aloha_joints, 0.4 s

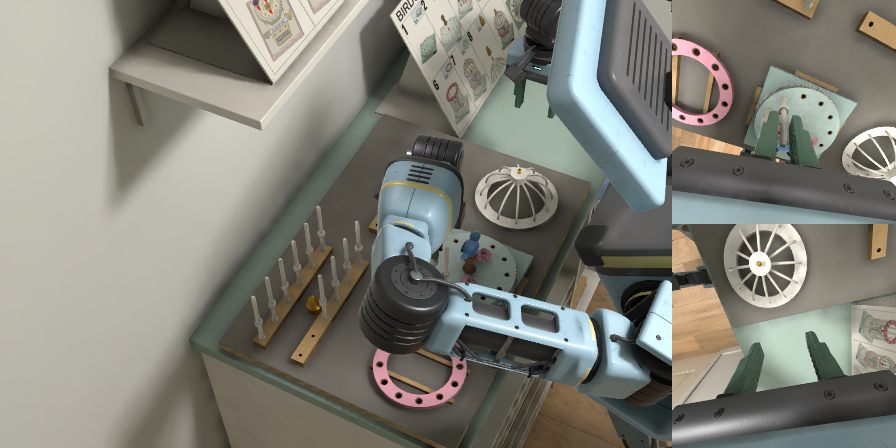R joints 133 58 -88 124 103 -97 -24, 416 -252 978, 0 0 -100, 100 1 0, 52. L joints 141 28 -106 110 105 -78 88, 453 91 935, 0 0 -100, 17 -99 0, 14. Torso joints 365. Base. Camera 41 997 2196, 35 -53 -77, -87 -49 -6
[2.459, 0.482, -1.853, 1.922, 1.839, -1.366, 1.535, 0.13, 2.323, 1.017, -1.537, 2.159, 1.797, -1.691, -0.419, 0.47, 0.365, 0.000, 0.000, 0.000]

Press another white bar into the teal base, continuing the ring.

[2.483, 0.484, -1.827, 1.909, 1.874, -1.400, 1.523, 0.15, 2.323, 1.018, -1.537, 2.160, 1.797, -1.690, -0.418, 0.47, 0.365, 0.000, 0.000, 0.000]
